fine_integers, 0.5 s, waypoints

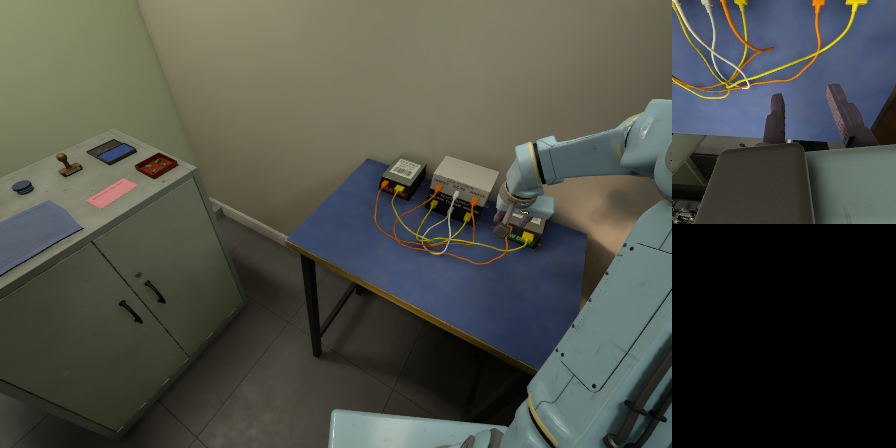R 580 -147 165, 27 -7 -96, -25 -97 0, 43. Base. Camera 20 192 679, 70 6 -71, 9 -100 0
57966,-14747,16484,30502,-3827,4297,4263,0,0,0

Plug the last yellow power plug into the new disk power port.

57165,-12826,17994,30755,-3158,4010,4562,17,-7,-1
